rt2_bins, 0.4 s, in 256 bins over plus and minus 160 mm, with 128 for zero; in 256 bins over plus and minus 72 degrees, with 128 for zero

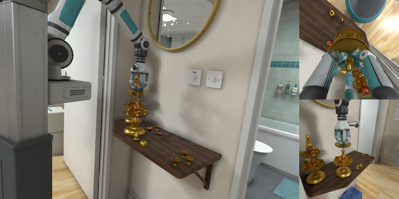R 489 -143 276, -1 1 -100, 64 77 0, 17, tips 0 -17 146, 17 -5 146, 10 14 146, -10 13 146, -15 -5 145. Base. Camera -397 -694 384, 87 46 -16, 48 -87 9

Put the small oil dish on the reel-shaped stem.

0 128 128 98 128 128 127 251 128 128 128 127 128 127 128 128 128 128 129 129 128 128 128 128 128 128
